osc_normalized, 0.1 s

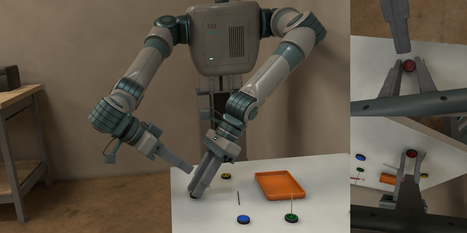R 714 -219 89, -19 71 -68, -96 -27 -1, 0. L 709 -202 19, 15 -55 -82, -97 -25 0, 29. Camera 1529 -245 458, -96 0 -27, 3 100 -8

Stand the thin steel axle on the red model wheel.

[-0.009, 0.005, 0.003, 0.030, -0.131, 0.125, 0.62, 0.020, 0.019, 0.010, 0.000, 0.000, 0.000, 0.71]
